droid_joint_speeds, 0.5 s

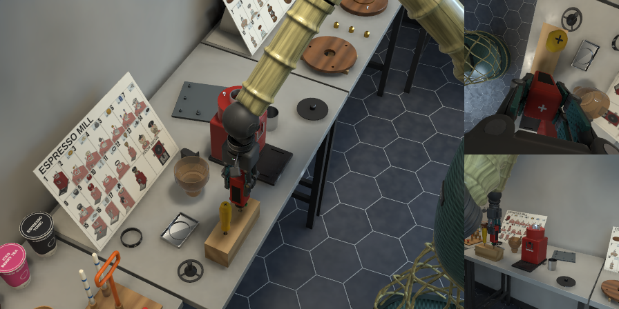R joints 136 7 31 108 -40 -42 -23, 685 -14 192, 0 -1 -100, 96 -27 0, 42. Torso joints 643. Base. Camera 485 972 1452, 14 -64 -75, -98 -21 0

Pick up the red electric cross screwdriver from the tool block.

[0.03, 0.01, 0.01, 0.00, 0.01, -0.03, -0.01, 0.72, 0.000, 0.000, 0.000, 0.000]
